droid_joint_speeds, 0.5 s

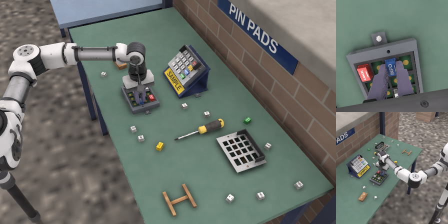R joints -84 94 89 96 -94 -90 67, 676 306 37, 1 0 -100, -98 -17 -1, 15. Torso joints 630. Base. Camera 572 -576 913, 16 66 -73, 97 -23 1

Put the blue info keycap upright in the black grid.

[0.00, 0.01, -0.01, 0.00, -0.01, -0.01, 0.00, 0.73, 0.000, 0.000, 0.000, 0.000]
